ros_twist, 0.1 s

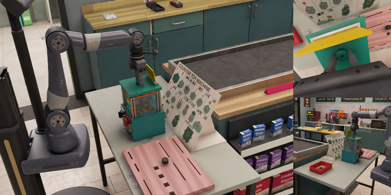R 462 73 1060, 0 0 -100, 25 -97 0, 35. Base. Camera 376 -1390 1805, 7 87 -50, 99 -12 -7

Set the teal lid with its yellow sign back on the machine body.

twist: {linear: {x: 0.004, y: 0.007, z: -0.036}, angular: {x: 0.00, y: 0.00, z: 0.00}}
gripper: {position: 0.025}
cmd_vel: {linear: {x: 0.000, y: 0.000}, angular: {z: 0.00}}
